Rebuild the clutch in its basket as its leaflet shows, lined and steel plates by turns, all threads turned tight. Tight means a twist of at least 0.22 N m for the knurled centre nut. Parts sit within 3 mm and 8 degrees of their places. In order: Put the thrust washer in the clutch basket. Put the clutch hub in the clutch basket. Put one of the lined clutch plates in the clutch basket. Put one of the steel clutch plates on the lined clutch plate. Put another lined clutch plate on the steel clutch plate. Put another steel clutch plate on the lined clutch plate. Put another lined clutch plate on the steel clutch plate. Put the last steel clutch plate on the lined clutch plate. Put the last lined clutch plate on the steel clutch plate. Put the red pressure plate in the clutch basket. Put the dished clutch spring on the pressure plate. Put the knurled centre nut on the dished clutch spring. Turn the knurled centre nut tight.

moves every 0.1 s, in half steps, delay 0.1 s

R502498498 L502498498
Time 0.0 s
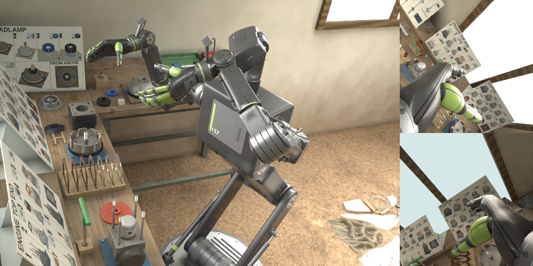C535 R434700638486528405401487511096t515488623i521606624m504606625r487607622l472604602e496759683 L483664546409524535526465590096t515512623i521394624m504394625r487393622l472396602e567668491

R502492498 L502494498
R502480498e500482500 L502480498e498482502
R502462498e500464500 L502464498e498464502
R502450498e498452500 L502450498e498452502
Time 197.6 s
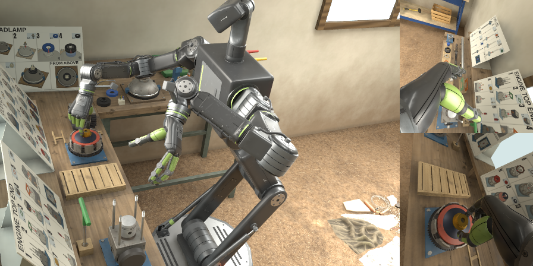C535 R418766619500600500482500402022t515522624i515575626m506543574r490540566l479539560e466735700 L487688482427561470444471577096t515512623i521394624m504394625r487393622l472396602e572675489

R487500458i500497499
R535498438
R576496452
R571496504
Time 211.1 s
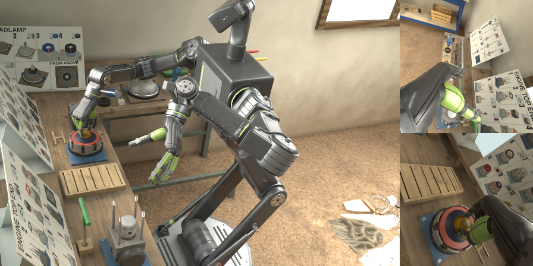C535 R421767616500600499452499412014t514527624i515567626m506545563r490542557l478541552e469737702 L487688482427561470444471577096t515512623i521394624m504394625r487393622l472396602e572675489

R501500502502536499500
R499500503502536499500
R500500504500534500500
R500500504500522500500
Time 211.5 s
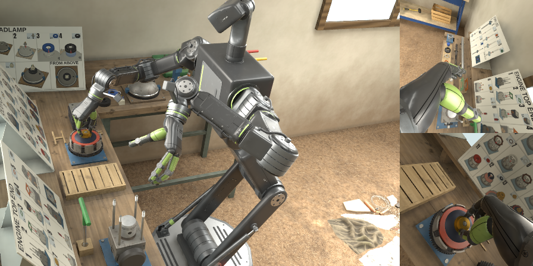C535 R421767616500600500432500427014t514527624i515567626m506545563r490542556l478542551e470739701 L487688482427561470444471577096t515512623i521394624m504394625r487393622l472396602e572675489

hold
hold
R501498502500500500500
hold
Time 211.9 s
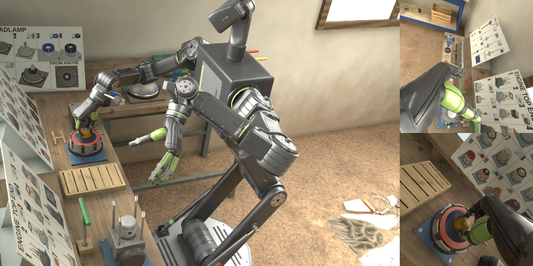C535 R421767616500600499425499433014t513527624i516568626m506545563r490542556l478542551e471741700 L487688482427561470444471577096t515512623i521394624m504394625r487393622l472396602e572675489

hold
Rt508533487r500501500
R501498502500500500500
hold
hold
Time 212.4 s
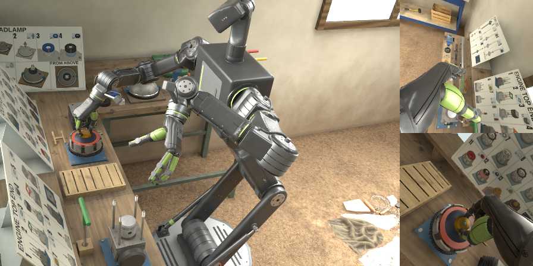C535 R421767616499600498426499433014t514527624i515568626m506545563r490543556l478542551e471741700 L487688482427561470444471577096t515512623i521394624m504394625r487393622l472396602e572675489

hold
Rt507531488i505468487
Rt504516496i502484496
Rt500499500i500501500
Rt500498500i500503500
Rt500496500i500505500
Rt501494500i500505500m500499503r500498502l500499502
Rm500499507r500499504
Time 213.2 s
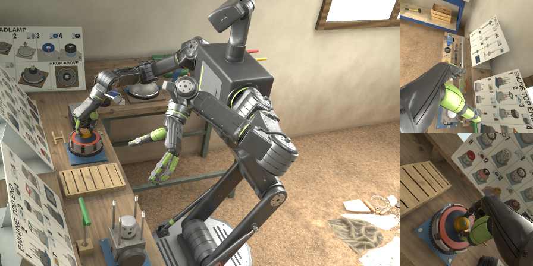C535 R421767616500600499426499433019t513524624i516571626m506545563r490543556l478542551e471741700 L487688482427561470444471577096t515512623i521394624m504394625r487393622l472396602e572675489

Rt501498500i499500500m500498507r500498507l501498505
R503498501m500500506l501497504
Rt501501500m500500505r500500504l501498505
Rm500500502r500500502l501499504
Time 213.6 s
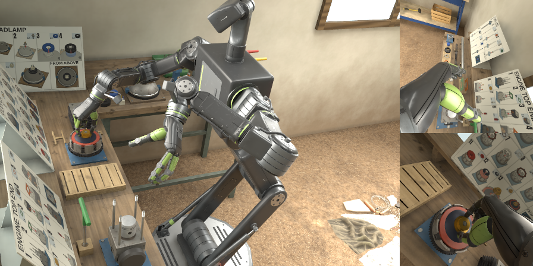C535 R421767616500600499426499433022t514521624i515573626m507543571r490541563l478539556e471741700 L487688482427561470444471577096t515512623i521394624m504394625r487393622l472396602e572675489

Rm500500502r500500502l500500502
Rm500501502r500500502l500500502
Rr500500502
R501484502502502499500r500499501
R499462503
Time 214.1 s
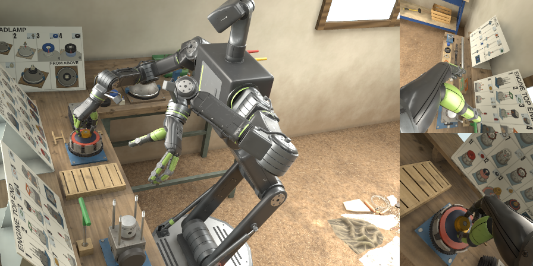C535 R421767616500600499426499433022t515521624i515573626m507544574r490541565l478539560e471741700 L487688482427561470444471577096t515512623i521394624m504394625r487393622l472396602e572675489

R497446508500502504500t500488500i500512500
R495442519493500509500t500482500i500518500
R493444531485500517500
R490452539480500521500
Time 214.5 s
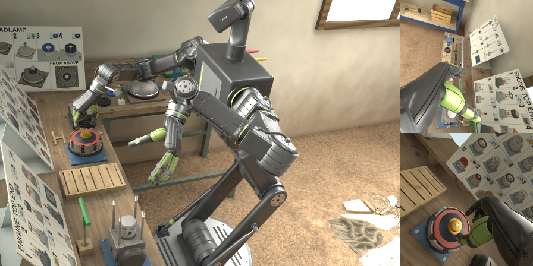C535 R420758618496600497425496434036t515512625i515582626m507544575r490540566l478539560e469737702 L487688482427561470444471577096t515512623i521394624m504394625r487393622l472396602e572675489

R486458545479500524500
R487462546478500526500
R488464544478500526500
R487462542477500524500
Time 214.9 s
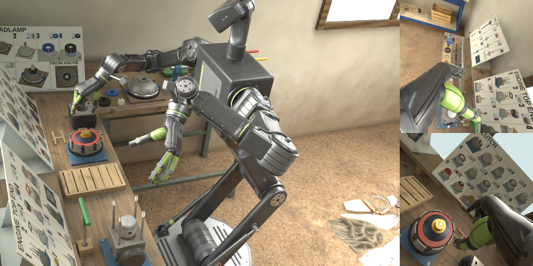C535 R417749626480596483428473436049t515503624i515590626m507544575r490540566l478539560e476733715 L487688482427561470444471578096t515512623i521394624m504394625r487393622l472396602e572675489

R487464538481500523500
R489470532484498519500
R494480522490498513500
R500492511496500506500
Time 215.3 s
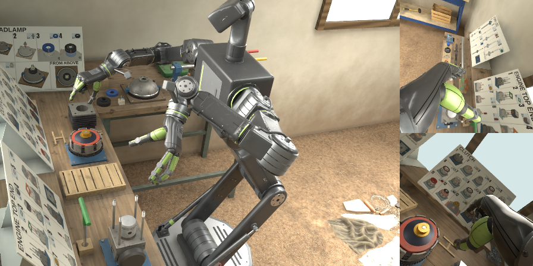C535 R413741634465588469434453442049t515503624i515590626m507544575r490540566l478539560e486728726 L487688482427561470444471578096t515512623i521394624m504394625r487393622l472396602e572675489

R503498501
hold
hold
hold
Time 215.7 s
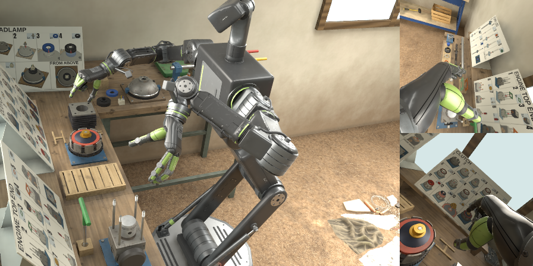C535 R413740635462587467435450442049t515503624i515590626m507544575r490540566l478539560e487727727 L487688482427561470444471577096t515512623i521394624m504394625r487393622l472396602e572675489

hold
hold
hold
hold
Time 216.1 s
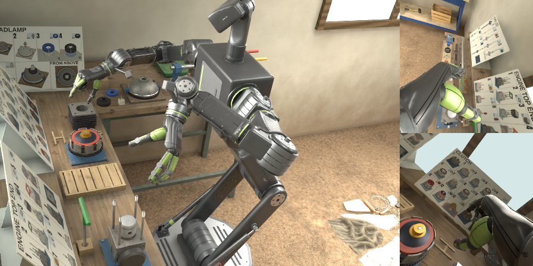C535 R413740635462587467435450442049t515503624i515590626m507544575r490540566l478539560e487727727 L487688482427561470444471578096t515512623i521394624m504394625r487393622l472396602e572675489

hold
hold
hold
hold
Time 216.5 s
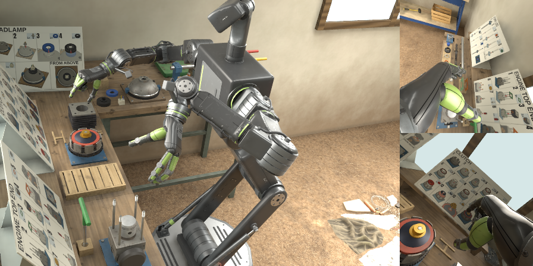C535 R413740635462587467435450442049t515503624i515590626m507544575r490540566l478539560e487727727 L487688482427561470444471578096t515512623i521394624m504394625r487393622l472396602e572675489

done
